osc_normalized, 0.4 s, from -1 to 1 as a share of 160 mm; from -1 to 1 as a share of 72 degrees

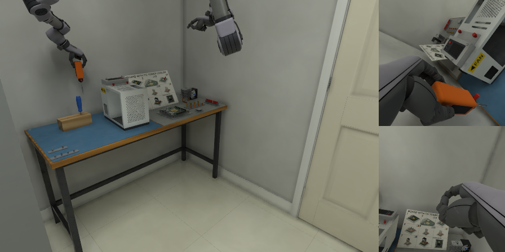R 418 -141 1331, 13 60 -79, 75 46 47, 0, tips 33 78 95, 26 110 121, 5 40 64, -11 38 58, -27 36 55. L 394 607 1127, 24 19 -95, -63 77 0, 35, tips 15 -20 125, 23 -70 126, 5 -70 125, -12 -43 56, -28 -40 51. Base. Camera -1040 -328 1353, 91 13 -38, 14 -99 1

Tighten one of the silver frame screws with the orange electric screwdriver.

[0.000, 0.000, 0.000, 0.000, 0.000, 0.000, 1.00, 0.000, 0.000, 0.000, 0.000, 0.000, 0.000, 0.000, 0.000, 0.000, 0.000, 0.000, 0.000, 0.000, 0.000, 0.000, 0.460, -0.339, 0.311, 0.008, -0.001, -0.134, 0.57, 0.000, 0.000, 0.000, 0.000, 0.000, 0.000, 0.000, 0.000, 0.000, 0.000, 0.000, 0.000, 0.000, 0.000, 0.000, 0.000, 0.000, 0.000]
